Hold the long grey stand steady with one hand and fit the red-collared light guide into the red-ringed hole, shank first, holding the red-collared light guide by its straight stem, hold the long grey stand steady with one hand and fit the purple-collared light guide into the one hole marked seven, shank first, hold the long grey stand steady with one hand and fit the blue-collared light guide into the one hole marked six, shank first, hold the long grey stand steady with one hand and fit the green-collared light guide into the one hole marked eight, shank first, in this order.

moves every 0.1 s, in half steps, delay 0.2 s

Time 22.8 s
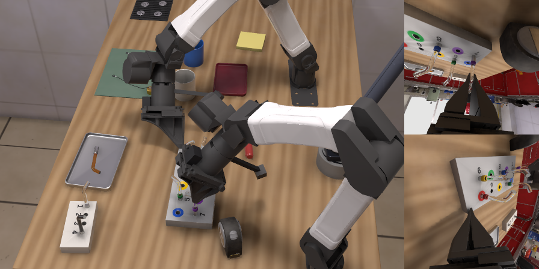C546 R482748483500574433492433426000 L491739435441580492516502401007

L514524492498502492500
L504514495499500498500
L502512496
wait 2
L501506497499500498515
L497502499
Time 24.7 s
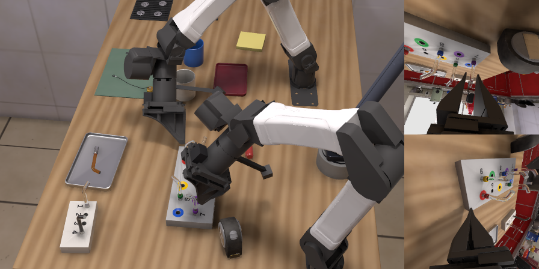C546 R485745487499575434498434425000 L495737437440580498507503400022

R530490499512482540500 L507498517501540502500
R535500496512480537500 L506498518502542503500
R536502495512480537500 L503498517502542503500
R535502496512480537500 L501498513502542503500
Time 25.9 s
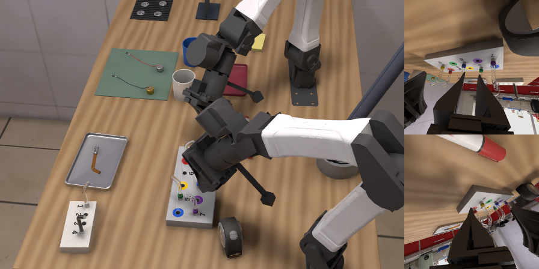C546 R501743485466575444561472426000 L497738446455579542435504424028

R521516485512482532500 L482498536506538506500
R513524478513484530500 L479502543503534505500
R497520472508488521500 L477506539502522503500
R484512470503494512500 L476504530502508503500
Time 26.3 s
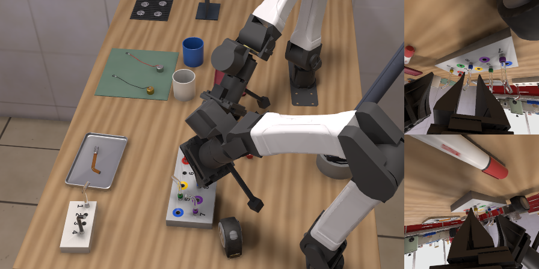C546 R505744483458572444572489432000 L496739451465578552420504440028

R488508479 L484502521
L490498515
R491492489
hold
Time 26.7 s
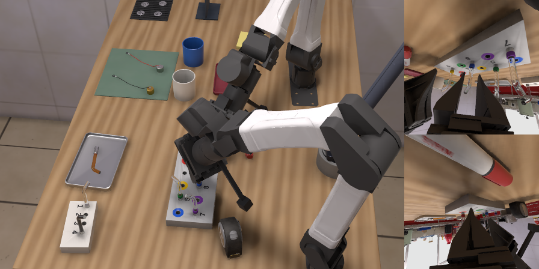C546 R504747480456571445575495434000 L493741454467577554417503444028

hold
hold
R496498500496498505500 L498492508504502502500
R497504507493498504500 L500490507505504501500
R503520512497498499500
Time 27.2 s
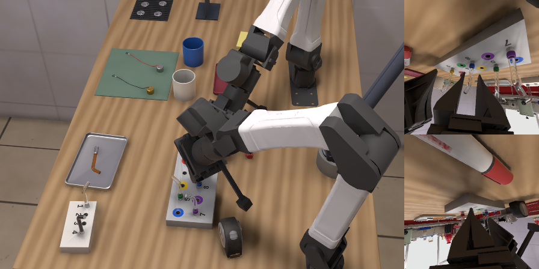C546 R504747479456570445575495434000 L493741454467577554417503444028

R511534522506498494500
R526554536517498485500
R544576551526500478500 L498492504
R549582555527500475500
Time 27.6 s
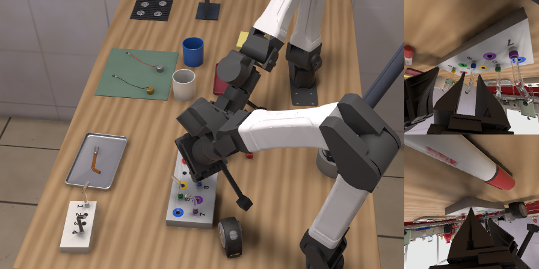C546 R504749481456569443576494435000 L494741455468577555416505445028

hold
hold
hold
L498494504504502502479
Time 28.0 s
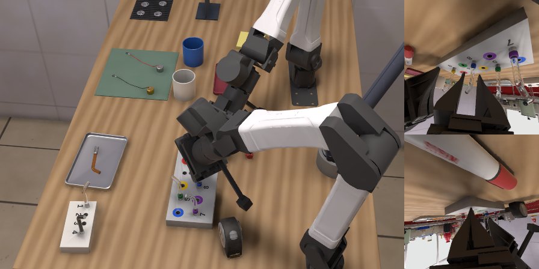C546 R503749480456569443576494435000 L494741455468577555416505445028

L499494505503502501500
R554580559530500473500 L499496505
L498496504501500502497
hold
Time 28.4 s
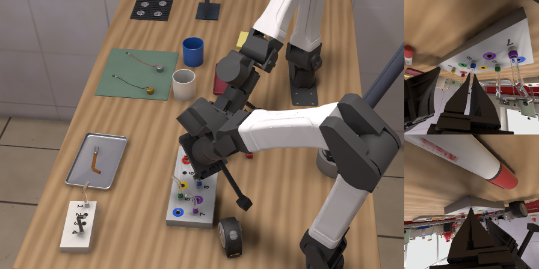C546 R503749480456569442576495435000 L494741455468577555416505445008

hold
hold
hold
L499492503507500503500
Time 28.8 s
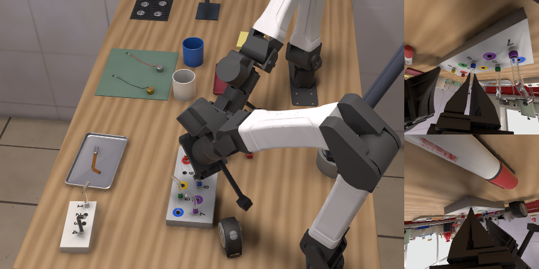C546 R503749480456569442576495435000 L494741455468577555416505445007

L501488502509500507500
L502472503
L500458504507500503500
L497450507503500501500
L496452509500502500500
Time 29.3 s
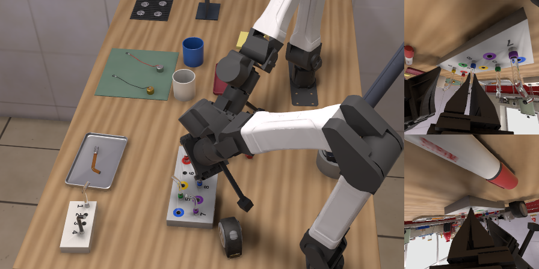C546 R503749480456569442576495435000 L494740455467576556417505445007

L497466507500500500500
hold
hold
hold
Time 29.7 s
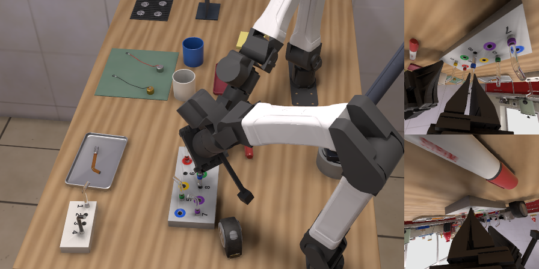C546 R503749480456569442576495435000 L494734455468577556416505445007

L496476505
L492464510
L475462529503494501500
L459476548502486499500
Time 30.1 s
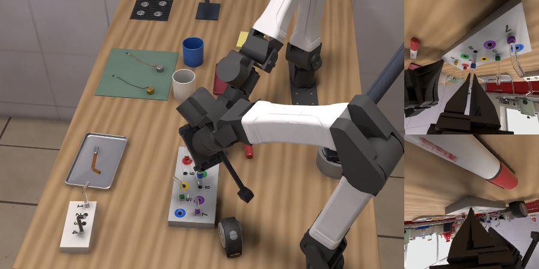C546 R503749480456569442576495435000 L494732455468577556416505445007

L454500553501484497500
L460516547501486497500
L477524528
L491526512500496500500
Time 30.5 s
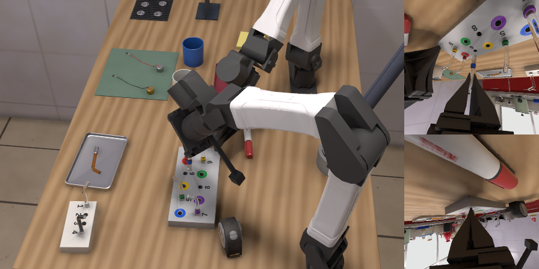C546 R503749480456569442576495435000 L487731463465577554421507439007

L497518507
hold
hold
hold
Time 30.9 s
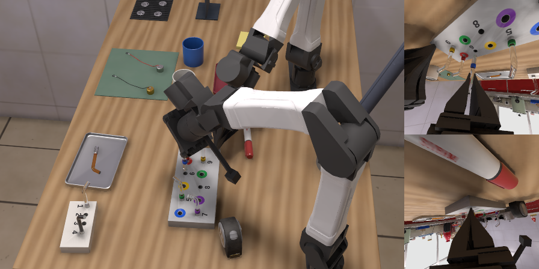C546 R503749480456569442576495435000 L486733465464576554422507438007

L504516500498502497500
L504520500499504498500
L504522500
L504522502
L502518503
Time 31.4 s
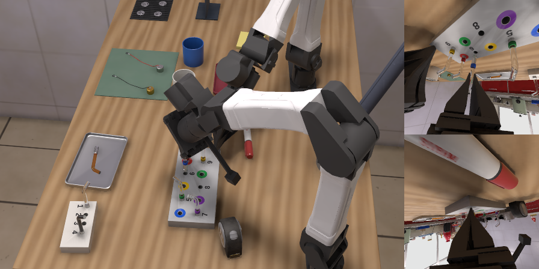C546 R503749480456569442576495435000 L486735464465577554421507439007

L500516500
L502516499
L503518501
hold
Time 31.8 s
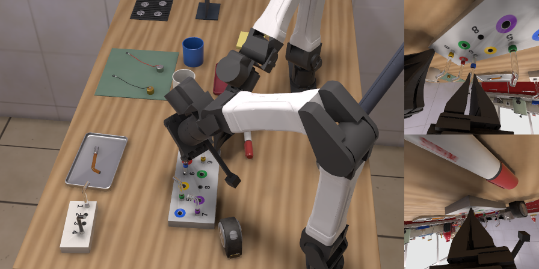C546 R503749480456569442576495435000 L486737464464576554421507438007

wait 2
L502512496497500495500
L501512495496500493500
L506520494495500491500
L509526492495500491500
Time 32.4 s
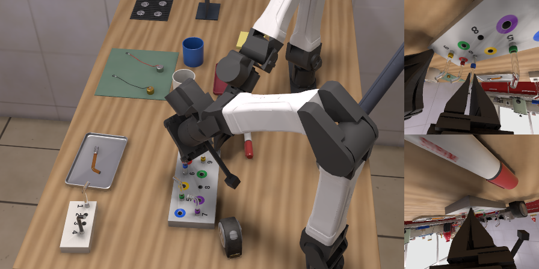C546 R503749480456569442576495435000 L485737464464576554422506438007

L513530490493500492500
L519536489491500493500
L523546484489500490500
L524548481488500488500
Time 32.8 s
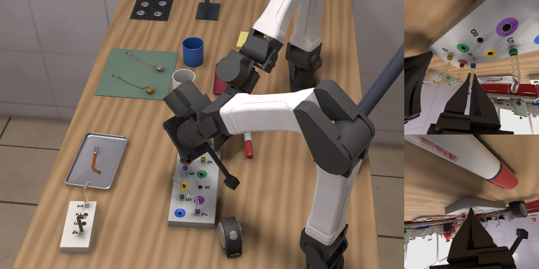C546 R503749480456568442576495435000 L486739465465577553421507438007

L515530491493500492500
L506512499499500498500
L504510500
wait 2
L501504502498500501515
L499500503
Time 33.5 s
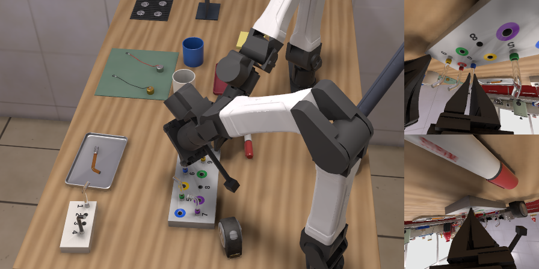C546 R503749480456568442576495435000 L486741465465577553421507439007

L500500504
hold
L498498504
hold
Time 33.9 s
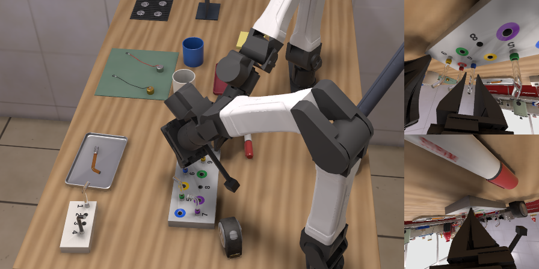C546 R503749480456568442576495435000 L486741465465577553421506439022

hold
hold
L501480497503500501500
L505458492
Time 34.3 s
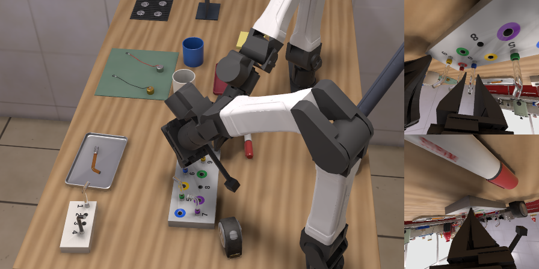C546 R503749480456568442576495435000 L486741465465577553421506439022

L514432485504500502500
L515414475
L511416452500492504500
L504432428497484502500
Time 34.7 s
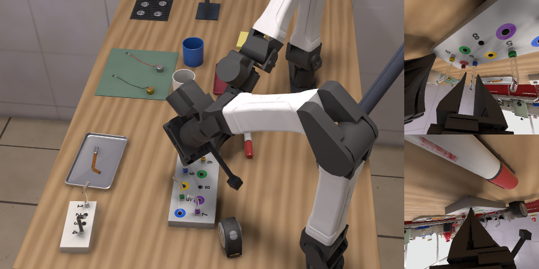C546 R503749480456568442576495435000 L488735463465577553421507439022

L500466409492476498500
L495498405490472494500
L486532434492476495500
L483562471494486494500
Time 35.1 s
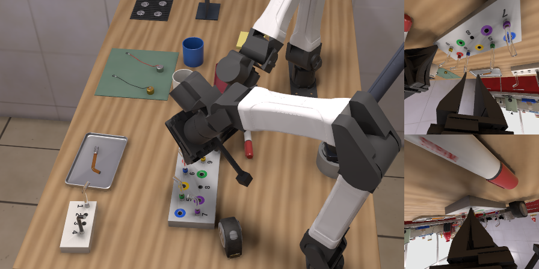C546 R503749480456568442576495435000 L489725449460579546429505430022

L481572500
L479570512
L485558509
L491544505
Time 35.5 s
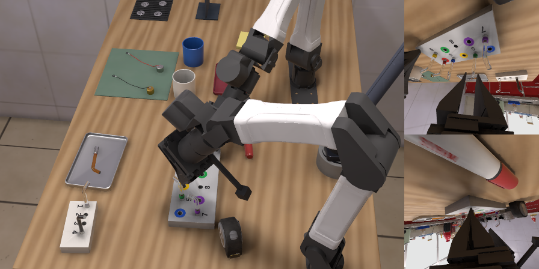C546 R503749480456568442576495435000 L485734445459581541435505425022

L498528504
hold
hold
hold
